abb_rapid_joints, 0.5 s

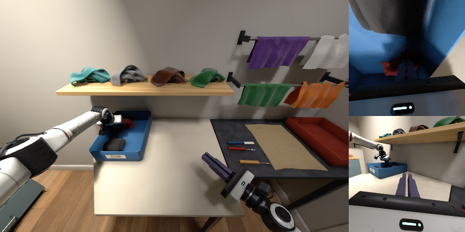R joints -24 26 -6 118 113 -22 92, 442 -137 133, 78 63 0, 63 -78 -7, 7. L joints 69 26 -75 31 -112 47 -164, 740 374 24, 50 6 -86, -13 99 0, 4. Torso joints 394. Base. Head 0 38. Camera 155 -1 576, 79 0 -61, 0 -100 0
T_ROB_R: MoveAbsJ [-24.4,26.3,-5.6,117.9,113.3,-22.4,92.0], vmax, fine, tool0;
T_ROB_R: g_MoveTo 7.4;
T_ROB_L: MoveAbsJ [69.0,26.1,-75.3,31.1,-112.1,46.9,-164.2], vmax, fine, tool0;
T_ROB_L: g_MoveTo 3.8;
Set_torso [394.0];
Set_base [0.0,0.0,0.0];
Set_head [-0.1,37.8];

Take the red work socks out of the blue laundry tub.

T_ROB_R: g_MoveTo 8.7;
T_ROB_L: MoveAbsJ [69.3,30.9,-76.7,40.7,-114.0,50.3,-158.6], vmax, fine, tool0;
T_ROB_L: g_MoveTo 0.0;
